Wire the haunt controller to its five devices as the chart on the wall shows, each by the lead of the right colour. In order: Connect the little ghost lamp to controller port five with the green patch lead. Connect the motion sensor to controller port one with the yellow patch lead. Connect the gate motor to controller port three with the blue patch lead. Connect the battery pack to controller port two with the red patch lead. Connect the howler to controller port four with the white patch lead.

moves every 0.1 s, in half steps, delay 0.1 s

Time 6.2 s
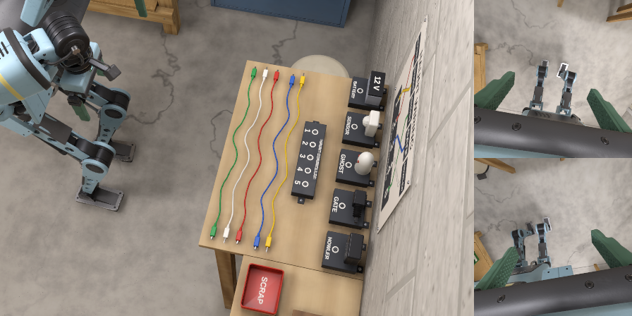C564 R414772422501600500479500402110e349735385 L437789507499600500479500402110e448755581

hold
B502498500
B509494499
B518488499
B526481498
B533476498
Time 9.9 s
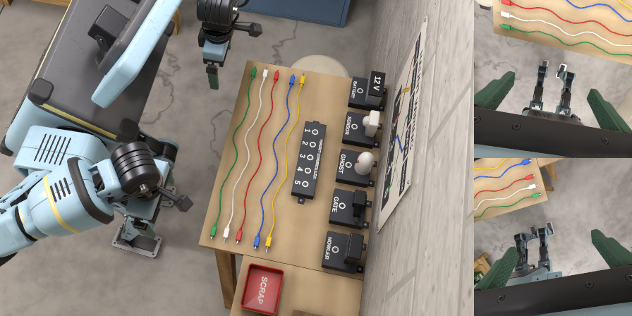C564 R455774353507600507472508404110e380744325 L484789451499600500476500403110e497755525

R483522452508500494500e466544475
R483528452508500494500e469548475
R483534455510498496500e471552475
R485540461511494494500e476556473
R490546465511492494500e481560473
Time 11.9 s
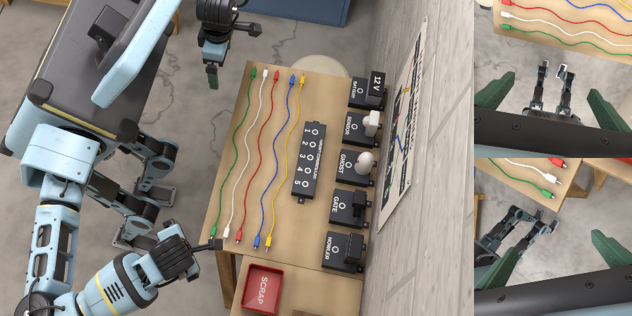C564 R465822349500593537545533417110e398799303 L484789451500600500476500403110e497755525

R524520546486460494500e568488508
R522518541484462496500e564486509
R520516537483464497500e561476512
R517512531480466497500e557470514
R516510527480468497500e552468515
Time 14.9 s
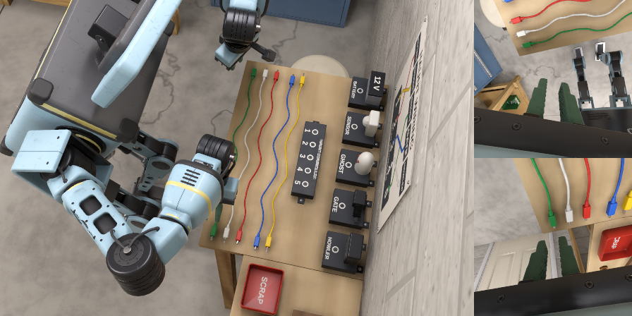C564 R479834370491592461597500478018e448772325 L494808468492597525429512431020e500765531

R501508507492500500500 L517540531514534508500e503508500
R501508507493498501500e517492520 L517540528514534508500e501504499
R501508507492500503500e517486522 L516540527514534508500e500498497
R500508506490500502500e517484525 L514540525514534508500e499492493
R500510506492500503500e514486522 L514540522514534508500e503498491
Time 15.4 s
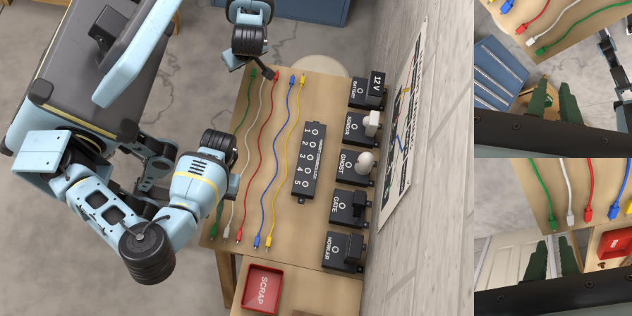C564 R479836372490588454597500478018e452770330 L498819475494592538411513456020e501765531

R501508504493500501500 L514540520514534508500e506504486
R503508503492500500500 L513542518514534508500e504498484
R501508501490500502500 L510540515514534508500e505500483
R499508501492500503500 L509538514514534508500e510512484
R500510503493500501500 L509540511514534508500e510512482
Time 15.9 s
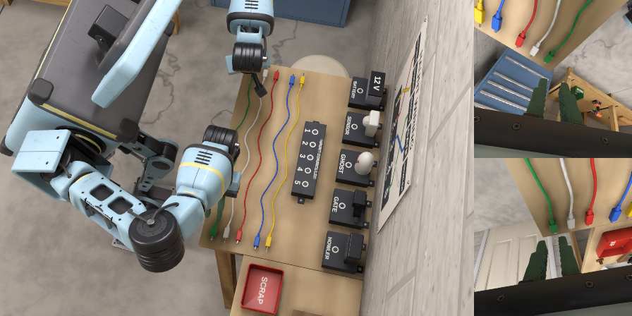C564 R479839373488584447597499478018e456768335 L502830481502586551401509489020e502765528

R501508501493500501500 L509540508511532508500e503494475
R500506500493500501500 L506532506510528507500
R499506499493500501500 L503524503509524506500
L501520501507516504500
R500502500497500500500 L501514501506510503500
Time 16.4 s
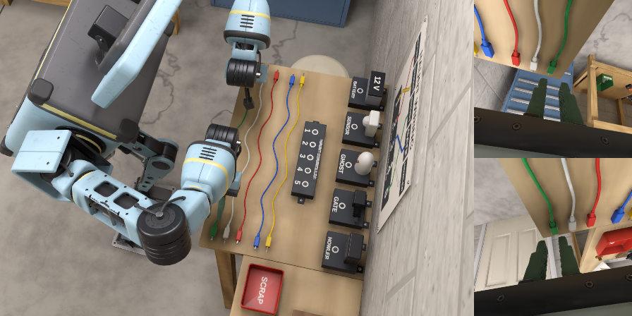C564 R479841373487580441597500478018e460769339 L504840483512580559402501518020e504767522

R500502500
hold
hold
R498510487492500503500e506492514 L506512514510500498500
R498522473480502506500e514484531 L509524528521498496500
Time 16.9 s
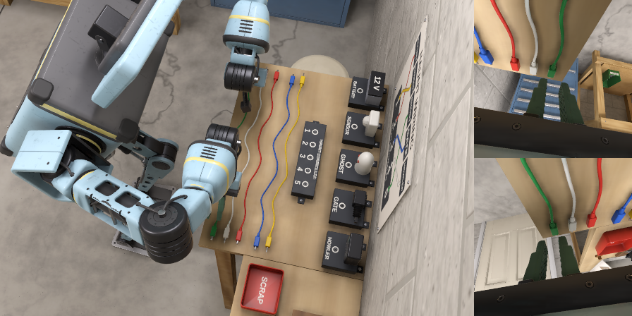C564 R479842373487579440597499478018e461769341 L504841484513578561403499522020e505769520

R500528472473504507500 L510530530525498494500
R498528476473504507500 L510530524525498494500
R498528484483502503500 L506528514517498497500
R499524493 L501524504
R499520499 L499520501
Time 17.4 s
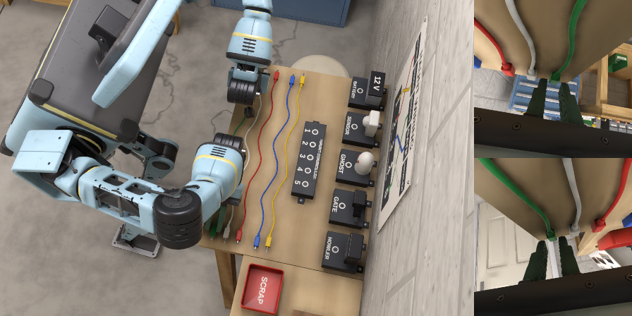C564 R479849367481565426597500475018e466771347 L507849490515565575402499521020e507774514

R500516500 L499516501
hold
hold
R500506500501500501482 L500506500499500501481
R500502500 L500502500
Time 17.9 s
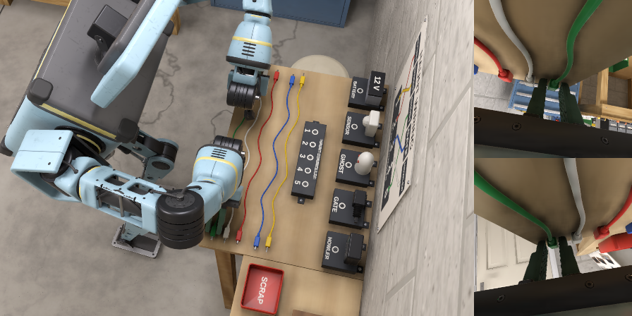C564 R479851367481564426597499475018e467773348 L507851490515564576402500520020e507775513

hold
hold
hold
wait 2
R499484501506502497500 L499484501493496499500e493480513
R499464501513504493500 L499464501487492496500
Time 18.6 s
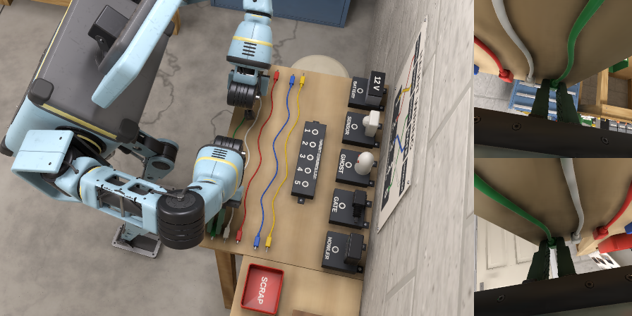C564 R479851367481564426597500475012e467773348 L507851490515564575402499521012e507775513

R499450499518508487500 L500450500480486492500
R499450499522512486500 L500448500476482487500
R500452500524512484500e449466455 L500450500473480488500
R501454501524512484500e447470457 L501454499472480486500
R507458504524512481500e452480461 L508458491472482486500
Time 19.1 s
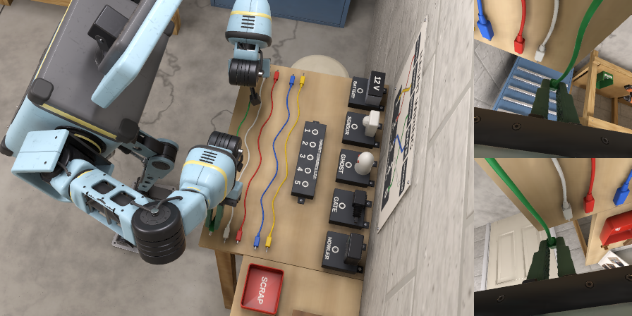C564 R479838367485580442594492466012e453763335 L507837490512578561401512504012e501764529

R516462507524512481500 L517462483473482488500
R526466511525510483500 L527466467473480488500
R534472517525510483500 L538472456472480486500
R545480522525512483500 L548480443472482486500
R554486528525512483500 L555484433472482486500e505496477
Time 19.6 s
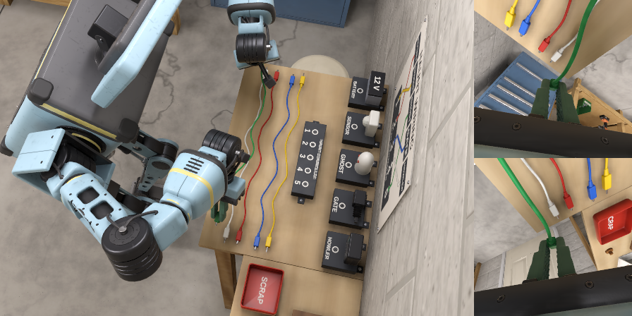C564 R484829369494592461588487455012e445762329 L512829483513590543404522483012e498762534

R560492531522510483500 L562490423473482488500e510498465
R564496532522510483500 L567496417474482486500e515506456
R565500533521510484500 L569500416474484486500e517512455
R567500535521510484500 L570500414474484486500e516514449
R567502535522510483500 L570502414474484486500e515516448
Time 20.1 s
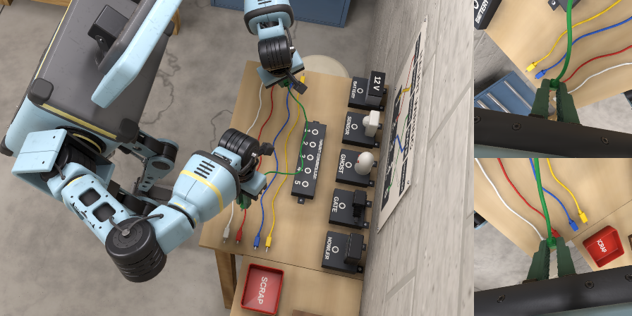C564 R502826378507598484580485441012e449765330 L531826459519596520412526459012e502764521

R565502533522510483500 L570502414476484487500e514518446
R564502532521508484500 L570502414476484487500e512520445
R565502533521508484500 L568504413474484486500e511522441
R567506535522510483500 L567508415474484486500e508524441
R565508533522510483500 L567510415474484486500
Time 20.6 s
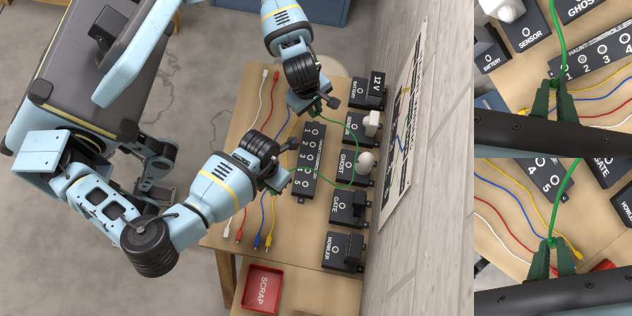C564 R519826387520598501572486432012e453768332 L548826437527596503422523442012e505768508

R560512531524510481500 L564512420473484485500
R555514529525512480500e510522501 L557516427470482485500
R545516525525512483500 L548518440470482485500
R534518519525510483500 L538520453472482483500
R524520513525510480500 L527522464470482485500e504512499
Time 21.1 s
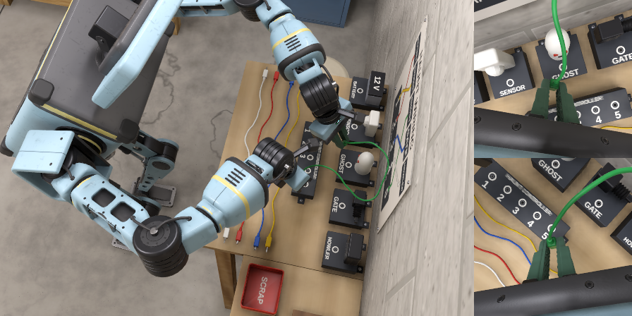C564 R536830395538590521562492422012e457777333 L565830416541589482438513423012e507778493

R516522510524510481500 L517524474472482486500
R506518506522510486500 L507520487476484487500
R500516503517508489500 L501520496482488490500
R500514500511504491500 L500516500487492493500
R500514500507502496500 L500516500491496497500
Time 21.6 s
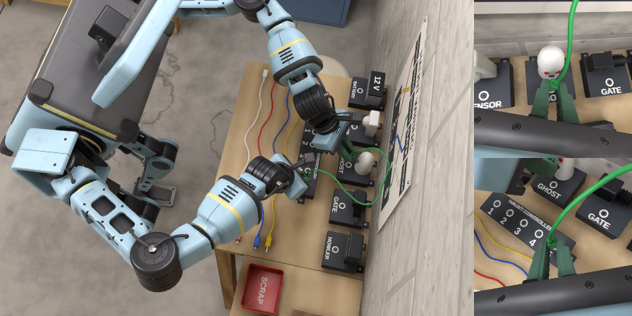C564 R539835397552579533554499416012e454783327 L568835411554579471451502413012e507780496

R500510500 L500510500496498499500
hold
hold
hold
R501506501501502499500 L500506500
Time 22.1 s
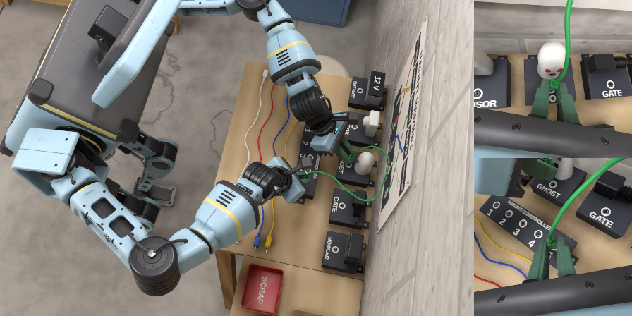C564 R539837397554577535553501415012e453785326 L568837411556577469453499412012e508781497

R503512503 L500512497
R501514501501502499500 L500514497499500499500
R500512500 L499510499
R499510501 L500510500
R500510500 L500512500
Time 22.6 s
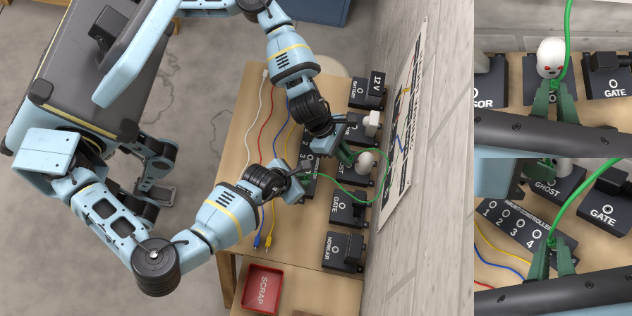C564 R540840397556576535552501414012e454786326 L568840410556577469453499412012e508782497

R500512500 L500514500
R500514500e503502500 L500514500
R500514500e503498503 L500514500
hold
hold
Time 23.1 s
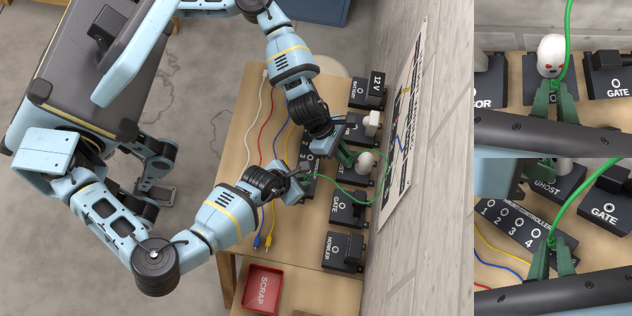C564 R540841397556575535552501414012e454787326 L568841411557576468453499412012e508783497

hold
R500516500 L500516500
R500524500 L500524500
R500530500 L499532499
R499536499 L499536499
L499532499
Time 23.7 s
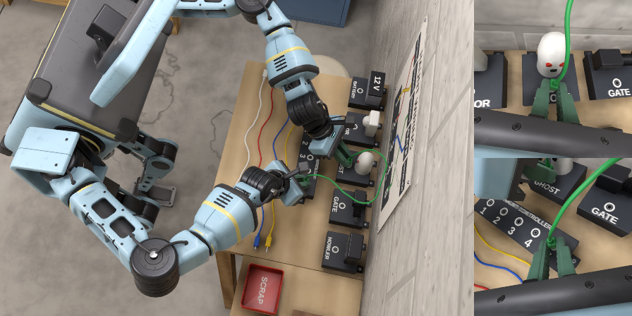C564 R540842397557574535552500414012e454787326 L568843411558575468453499412012e509784497

R497526500 L499526499
R500514500 L500514500
R500502500e506500506 L501502499e497492494
R500500500e504492504 L501500499
hold
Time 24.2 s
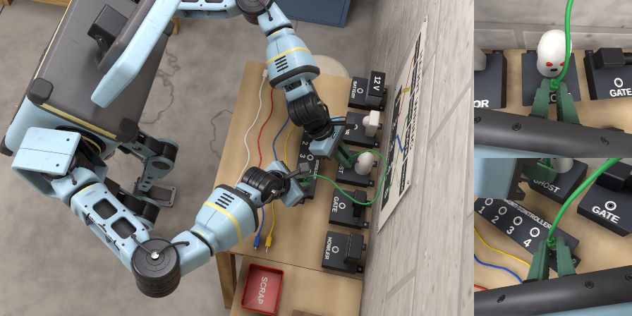C564 R540843397556575535552501415012e454788326 L568843411556576468453499412012e508784497

hold
hold
R500498500500500500510 L500500500500500500510
R500498500500500500507 L500500500500500500507
hold
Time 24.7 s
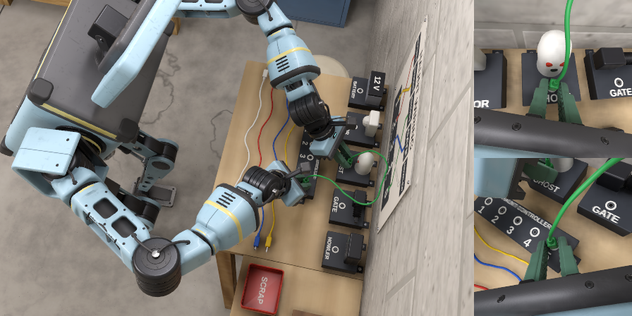C564 R540842397556575535552501414019e454787326 L568843411556577469453499412019e508783497

R500500500
R493490496 L492490503
R481472487 L479470510
R473452482496498504500 L473450516506504503500
R470440479487492510500 L472438517516512507500
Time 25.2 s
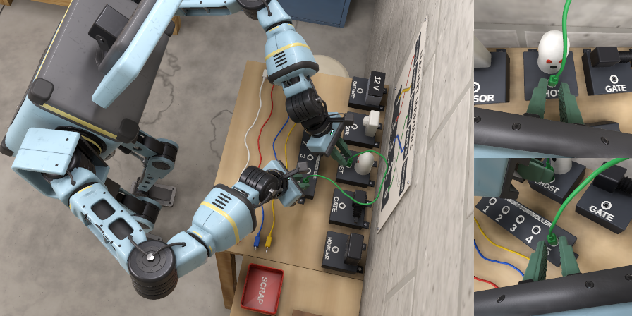C564 R537838395555576534552501415019e452785325 L566839412556577469452499412019e508781499

R476442482480488514500 L476442521523518511500
R486456483476488516500 L483454523526520514500
R490470485475486517500 L488466527528522514500
R490476485476486519500e516468527 L489474531527522512500
R489478483478488517500e512466525 L486478540527522512500
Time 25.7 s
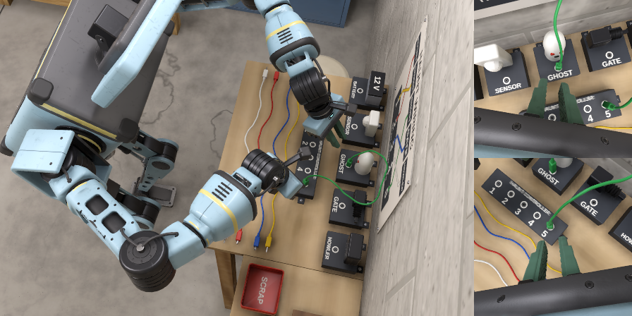C564 R532826391540588524562493422019e451776327 L560825419542588479436512424019e506773501

R487480479476486516500 L482484550528522514500
R484486473475486517500 L481486557527522512500e495480517
R481492470478488517500 L478490562527522512500
R481494470478488517500 L475494568527522512500
R481498468475486517500 L475498571527522512500
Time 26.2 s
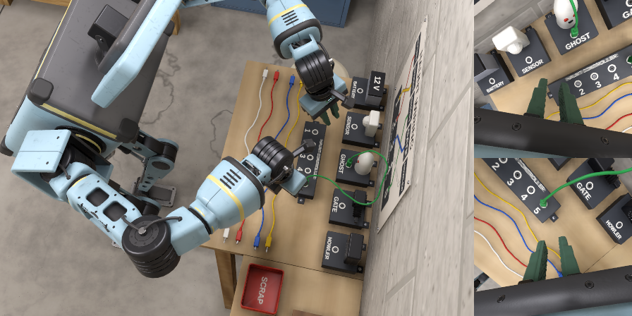C564 R527822384523597508573488433019e453769332 L555821434529596495420521444019e505768505

R481498468476486516500 L475500571528522514500
R480498466476488516500 L474500572528522514500e495488526
R480500466476488516500 L474500570527522512500e493486527
R480502469476486516500 L474502570527520512500e495492528
R481506470476486516500 L475506568528520514500e495494526
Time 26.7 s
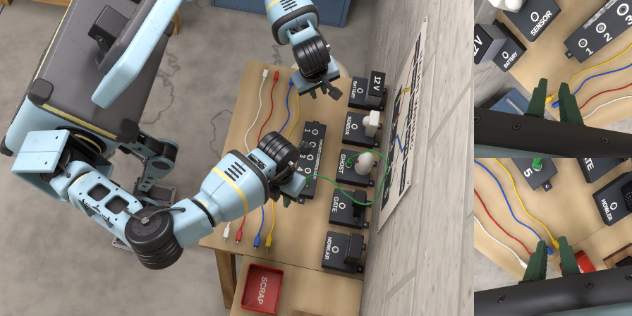C564 R521821375508599488583486446019e455766336 L548821453518597515408522469019e504765514

R481512470475488517500 L477512567528522514500e496496521
R483516472475488517500 L478516560527522512500e499500516
R486522478478486517500 L482522552527522512500e501504507
R487528482478486517500 L486528543527522512500
R490532485476486516500 L488532533527522512500
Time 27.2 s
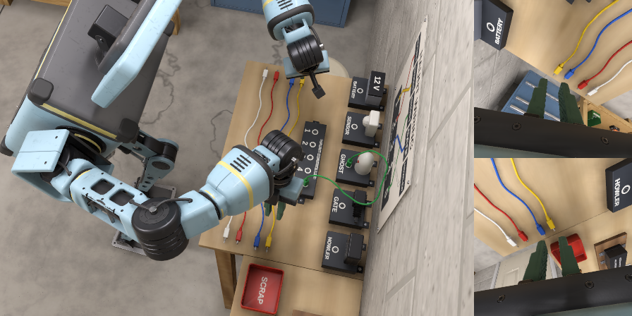C564 R517826368495594466591490460019e458765340 L542826470513592536401516494019e503765519

R493536487476486516500 L489536526528522514500
R496540493476486516500 L493540516527522512500
R499538496479488516500e529514537 L497538509524520513500
R500534497483490511500e523512531 L499534504521516510500
R500528500487494507500e517512522 L500528500514512506500
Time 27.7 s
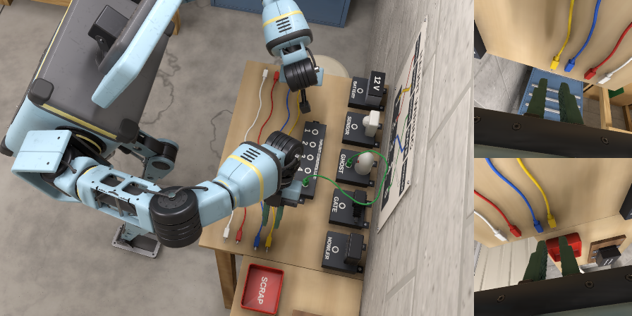C564 R515836366487583446596497474019e465769347 L540836475512582556401503517019e505770514

R499526501492496506500 L499526499507508504500
R500518500 L500518500504504501500
R500510500
hold
L500500500
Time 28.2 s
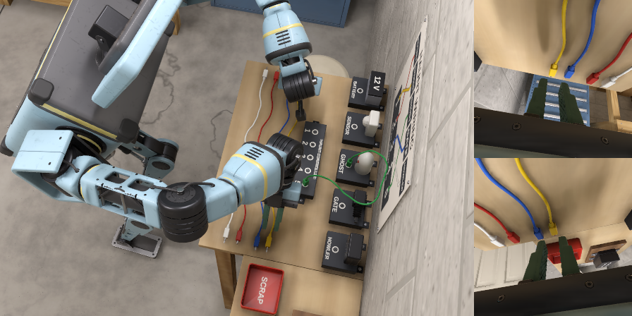C564 R515841366486580441597499476019e468771351 L540841475513579560402499522019e507773510

hold
R499506493494500500500 L501508507504500499500
R497516480484500504500 L506518520514500497500
R497526475477500506500 L507526527524500496500
R498530476473500507500 L506530525528498494500e505520466
R498528482477500506500 L504530518521498496500e504518470
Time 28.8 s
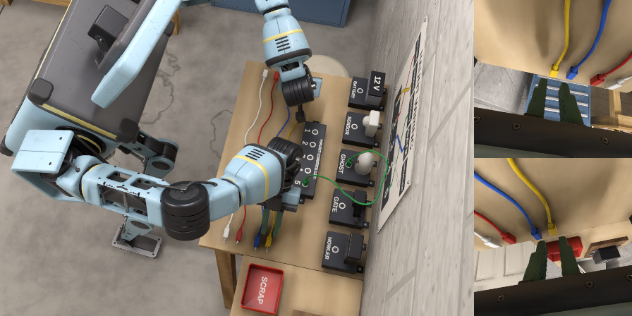C564 R515844362484573434597499476019e470774353 L541844479515572568402499522019e507775508

R498526490 L503526508510500498500
R499522496497500500500 L500522503
R499516499 L499516501
R499510501 L500508500
L500504500
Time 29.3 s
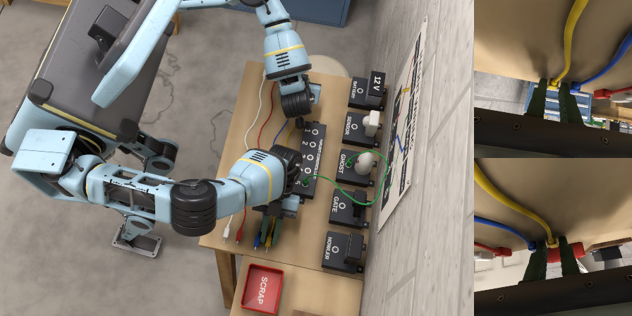C564 R514851359482566427597500476019e472779356 L542851482515565575402499521019e508779504

hold
R501504501500500500481 L500504500500500500481
hold
hold
hold
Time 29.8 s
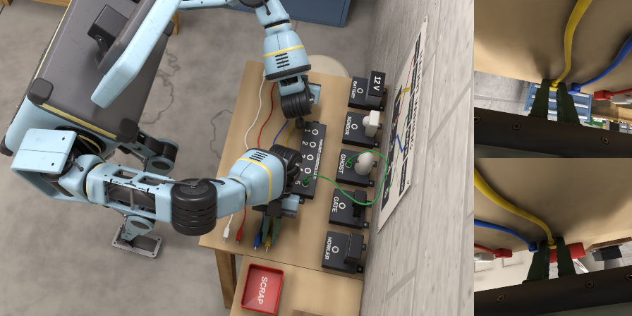C564 R514851359482565426597499476012e473779356 L542851482516564575402500521012e508779503

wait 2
R500480500506502497500 L501480501494498500500
R500454500513504493500 L501454501487496499500
R499432499518508487500e469448466 L499432501477492497500
R499424499525512483500e461448459 L497426500470488496500
R500424503528514480500e457454455 L501424501467486493500e479452558
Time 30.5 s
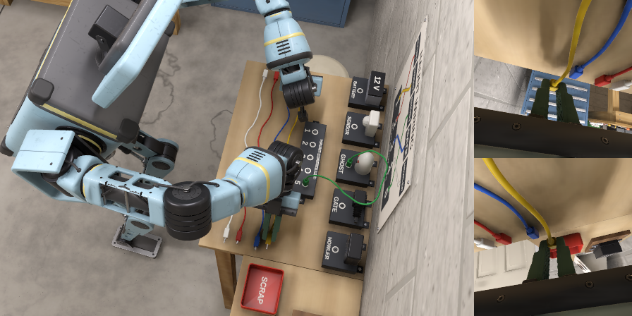C564 R514840359484574434596495471012e466769349 L542840482514573567401504517012e506771513

R503430506528514480500e459464459 L504430499466486495500e479458555
R507438515530514481500e467472471 L508436491465486493500
R513446530530514481500 L513446484465486493500
R522454546528514480500 L521456476466486495500
R529464562528514480500 L529466467466486495500
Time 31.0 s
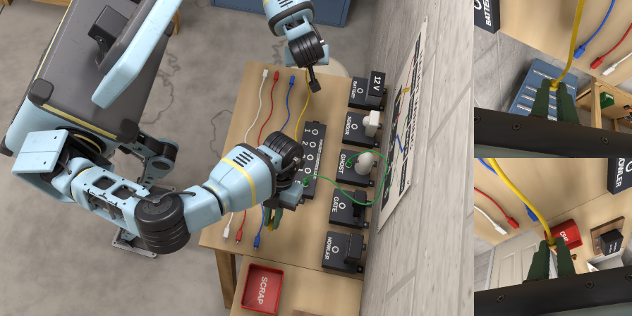C564 R516822364493591459589487456012e458762342 L544822479511591541401512501012e502764525

R536478580528512480500e511496520 L538478459467486493500
R542488594528512480500e519498530 L543486450467488493500
R545494600528512480500e524502535 L545494446467488493500
R545500603528512480500e526506537 L546500444467488493500
R545504603527512481500 L546504444467488493500
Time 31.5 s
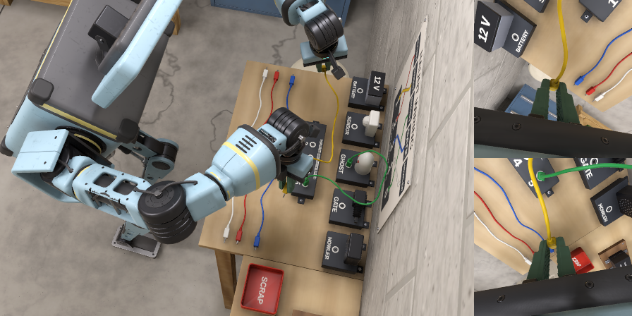C564 R526817386506598482581484443012e462762348 L553817467513598515402515485012e503766523

R546504604527512481500 L548502443467488493500
R548506606528512480500 L546506442467488493500
R546510604528512480500e523514539 L545512443467488493500e508524483
R543516599528512480500e520514537 L543516447466486492500e508524491
R539522592527514479500e517520528 L541522450465486493500e507528499
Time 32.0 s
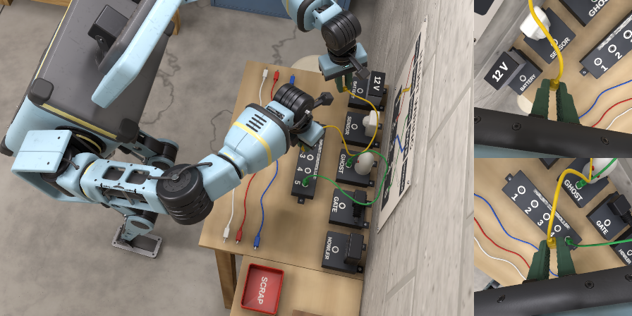C564 R539819414523597505570487430012e470766360 L566819451517597486406512469012e506772517

R535530579530514479500e513526513 L534530457465488493500e509536511
R527534563530512479500 L527534464466488492500
R519538544530512479500 L520538474466486492500
R513542530528512477500 L513540484465488493500
R506540514524510481500 L506538491469490495500
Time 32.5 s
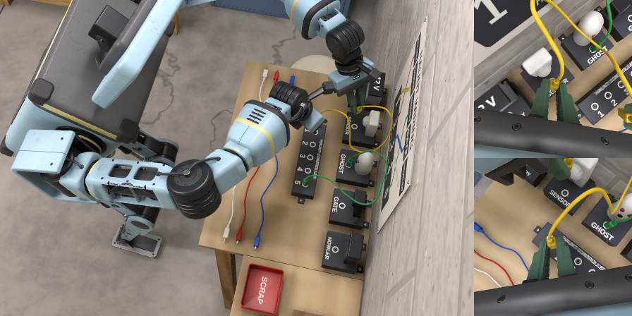C564 R548827435545585527557496418012e473774361 L575828440528585456412504453012e508784523

R501534504520508486500 L500534497476492496500
R500528500513506493500 L497528497486494497500
R499524499507502496500e500510492 L499524499493496499500
R497514500e500502497 L499516501
Re499498499 L499504501499500499500
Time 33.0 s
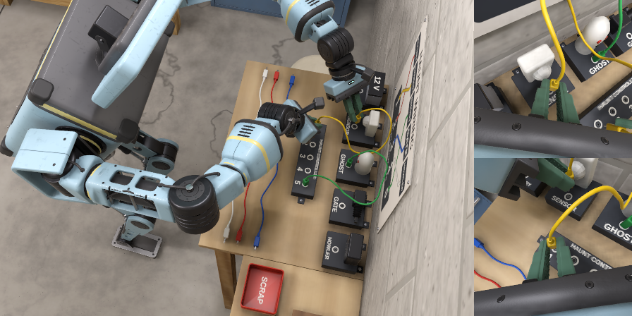C564 R549835436555576535552501415012e473778357 L576835439533577445415498447012e508790529

L500500500
hold
R501500499 L500500500
R503506500500502500500 L500506500
R501512501 L500512500e501498496
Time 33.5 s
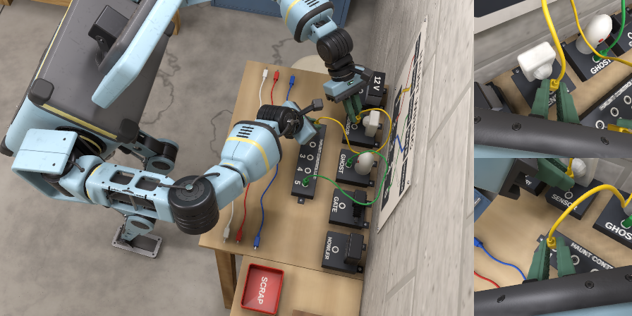C564 R549836436555576535553501415012e473778357 L576836439533576444415499447012e508790529

R499512501 L500512500500502500500
R500510500 L500510500
R500514500 L500514500
R500510500 L500510500
R500512500 L500512500
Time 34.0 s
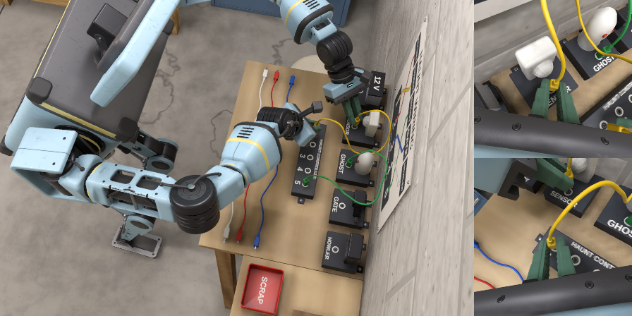C564 R549839436555576535552501414012e473779358 L576839440533576444415499448012e508791529

R500512500 L500514500
R500512500 L500512500
hold
hold
hold
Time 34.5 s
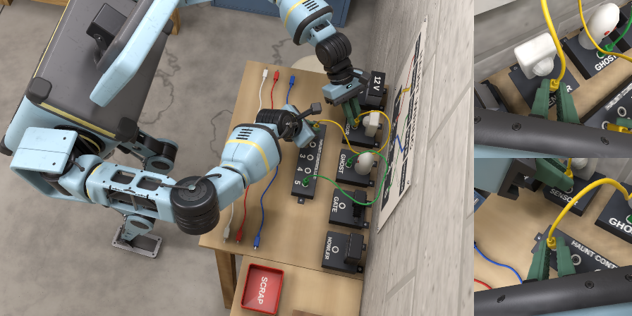C564 R549840436556575535552501414012e473780357 L575840440534576444415499448012e508792529

R500518500 L500520500
R500528500 L500530500
R500530500 L500532500
R500536500 L500536500
L500534500
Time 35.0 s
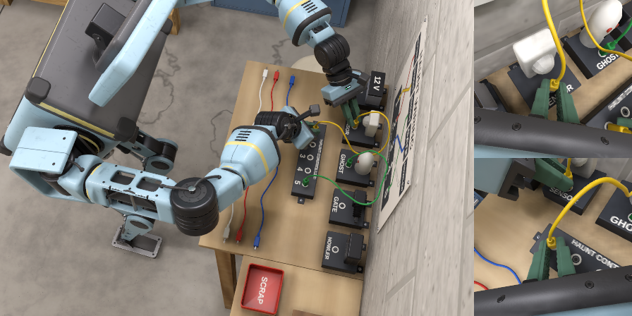C564 R549842436557574535552501414012e474781357 L575842440535575443415499447012e508793530

R499526499
R500514500 L500516500
R500502500 L501504499
R500498500 L501500499
hold
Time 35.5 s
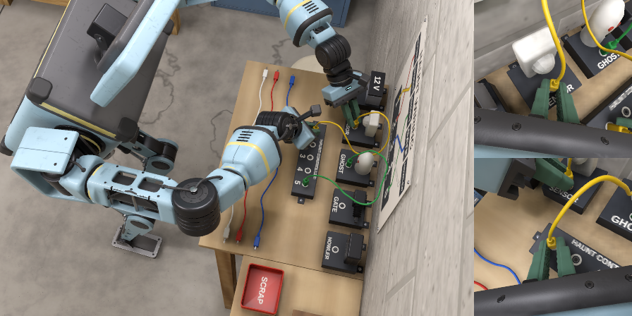C564 R549842436556575535552501414012e474782357 L576842440533576444415498448012e508794530

R500498500
hold
R500498500500500500510 L501500499500500500510
R500498500500500500507 L501500499500500500507
hold
